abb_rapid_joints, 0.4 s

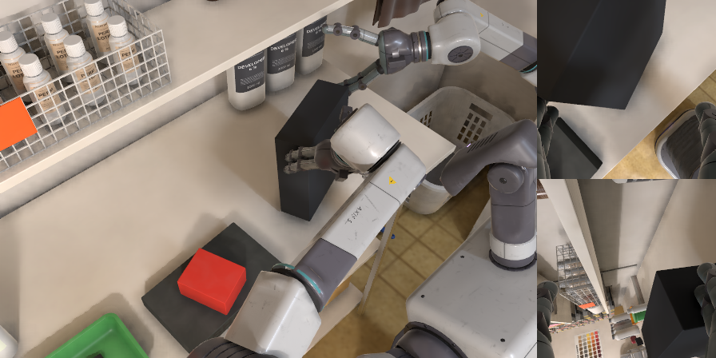R joints 114 62 -58 114 -89 45 17, 637 -95 269, 68 70 -24, -22 -12 -97, 126, tips 0 -75 146, 12 74 147, -12 74 146. L joints 0 134 75 134 123 -68 127, 491 66 188, 42 -25 -87, -71 -68 -14, 126, tips 0 75 146, 12 -75 146, -12 -74 147. Torso joints 72. Camera 117 557 912, 46 -42 -78, -67 -74 0
T_ROB_R: MoveAbsJ [114.2,62.4,-58.2,114.1,-88.5,44.7,16.6], vmax, fine, tool0;
T_ROB_R: g_MoveTo 126.1;
T_ROB_R: Set_thumb [0.0,-75.0,145.5];
T_ROB_R: Set_index [11.5,73.7,146.7];
T_ROB_R: Set_middle [-11.5,74.0,146.5];
T_ROB_L: MoveAbsJ [0.1,134.2,74.6,134.1,123.4,-67.8,126.7], vmax, fine, tool0;
T_ROB_L: g_MoveTo 126.1;
T_ROB_L: Set_thumb [0.0,75.3,145.6];
T_ROB_L: Set_index [11.5,-74.9,146.3];
T_ROB_L: Set_middle [-11.5,-74.0,146.9];
Set_torso [72.0];

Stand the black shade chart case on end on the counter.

T_ROB_R: MoveAbsJ [116.2,60.5,-58.3,110.1,-83.4,52.7,19.4], vmax, fine, tool0;
T_ROB_R: g_MoveTo 116.3;
T_ROB_R: Set_thumb [0.0,-74.9,145.6];
T_ROB_R: Set_index [11.5,73.6,146.8];
T_ROB_R: Set_middle [-11.5,54.4,151.6];
T_ROB_L: MoveAbsJ [-3.8,137.2,78.0,126.4,132.8,-69.3,120.8], vmax, fine, tool0;
T_ROB_L: g_MoveTo 118.4;
T_ROB_L: Set_thumb [0.0,74.7,145.0];
T_ROB_L: Set_index [11.5,-54.0,152.7];
T_ROB_L: Set_middle [-11.5,-74.0,147.1];
